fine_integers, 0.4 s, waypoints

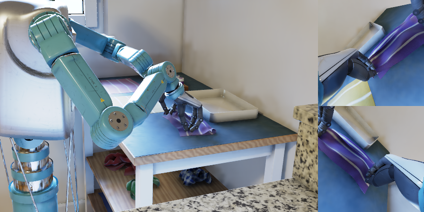R 515 -201 24, 1 0 -100, 100 5 1, 0, tips 15 39 124, 21 54 126, 4 54 125. L 507 -4 16, 0 0 -100, -100 -6 0, 0, tips 16 -43 122, 20 -56 125, 4 -52 123. Base. Camera 34 -1385 508, 29 91 -31, 96 -29 2
51532,-20148,2438,21621,22682,129,0,1512,3926,12449,2142,5443,12564,379,5383,12548,50714,-372,1596,22886,-21508,81,0,1645,-4348,12228,2047,-5578,12485,443,-5210,12337,0,0,0

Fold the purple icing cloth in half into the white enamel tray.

51160,-19935,2251,21889,22259,299,1432,1488,2999,12453,2147,6346,12571,432,6344,12546,50655,-291,1290,22889,-21498,11,0,1794,-6167,11396,1948,-4038,11843,405,-4824,12154,0,0,4
